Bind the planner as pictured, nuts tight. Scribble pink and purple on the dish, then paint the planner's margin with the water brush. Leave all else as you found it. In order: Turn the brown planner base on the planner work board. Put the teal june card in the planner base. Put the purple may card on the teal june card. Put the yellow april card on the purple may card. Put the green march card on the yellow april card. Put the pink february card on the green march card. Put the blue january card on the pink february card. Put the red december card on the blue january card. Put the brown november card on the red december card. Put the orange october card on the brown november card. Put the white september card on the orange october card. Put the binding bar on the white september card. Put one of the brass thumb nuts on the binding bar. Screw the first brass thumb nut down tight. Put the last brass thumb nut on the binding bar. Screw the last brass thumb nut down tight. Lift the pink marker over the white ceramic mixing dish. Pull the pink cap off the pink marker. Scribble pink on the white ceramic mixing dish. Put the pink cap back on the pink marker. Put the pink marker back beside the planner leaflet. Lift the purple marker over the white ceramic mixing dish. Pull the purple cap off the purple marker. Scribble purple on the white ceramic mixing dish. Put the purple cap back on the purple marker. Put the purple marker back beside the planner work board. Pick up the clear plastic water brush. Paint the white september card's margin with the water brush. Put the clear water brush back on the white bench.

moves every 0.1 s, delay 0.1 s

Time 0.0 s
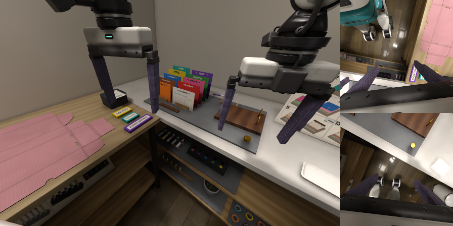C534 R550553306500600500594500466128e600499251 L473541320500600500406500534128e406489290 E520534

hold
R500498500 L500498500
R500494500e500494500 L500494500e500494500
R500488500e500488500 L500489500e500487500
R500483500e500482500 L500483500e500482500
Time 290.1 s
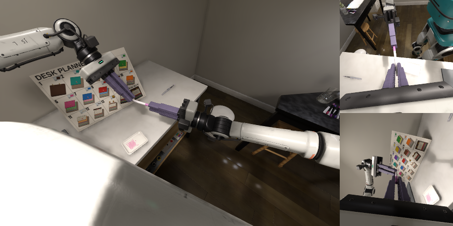C551 R479585328408504539504600498009e598553262 L460585336556579476461500408008e376532293 E524552

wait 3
R500500500500499500531
hold
hold
R499499499500500500500
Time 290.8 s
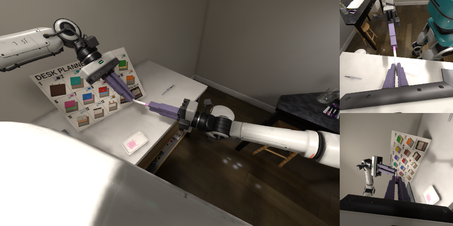C551 R479585328408504538504600498009e598552263 L460585336556579476461500408008e376532293 E524552

hold
hold
hold
hold
R511501496
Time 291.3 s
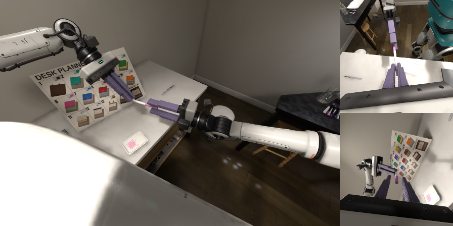C551 R479585328408504538504600498040e598552263 L460585336556579476461500408008e376532293 E524552

R530501487501501501500
R543500481501501502500 L500500500
R545500479
R545500480500500502500 L490500497499499497500
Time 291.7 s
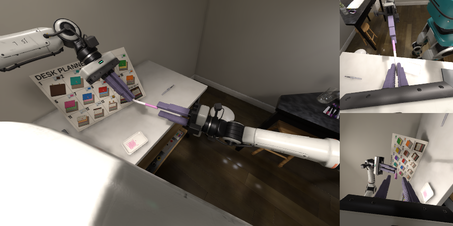C551 R491585323408503540502600499040e607551256 L460585336556579476461500408008e376532293 E524552

R545500480501500502500 L473500491497497491500
R534500484501500501500 L459503485496494485500
R515499492 L452511482495490481500e479517445
R502500498 L449517482496487480500
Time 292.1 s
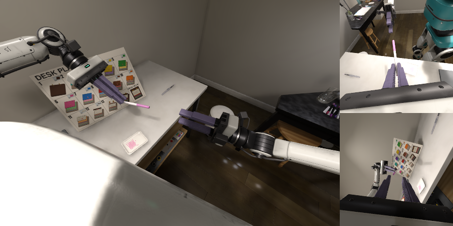C551 R510585315409500541500600500040e618545243 L447586332570568478468502405008e368537275 E524552

L448519484497484482500
L447519485497482485500
L445518487498480487500e498513456
Re499498502 L443516487498479489500e501514459
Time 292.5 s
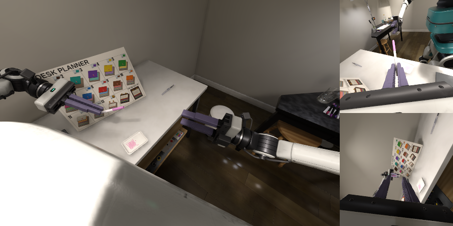C551 R510585314408500540500600500040e618545243 L423594325589545497494504400008e365543252 E524552

L442514486497479491500e504513463
L441513485496478493500
L441511484495478495500
L439508484494478497500
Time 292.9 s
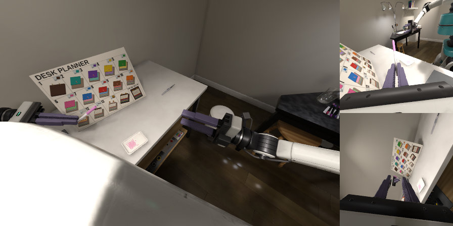C551 R510585314408500540500600500040e617544244 L397600318591533526529498404008e367548237 E524552

L438506484493478498500
L437504487492477499500
L436503490490476501500
L437504499488475505500
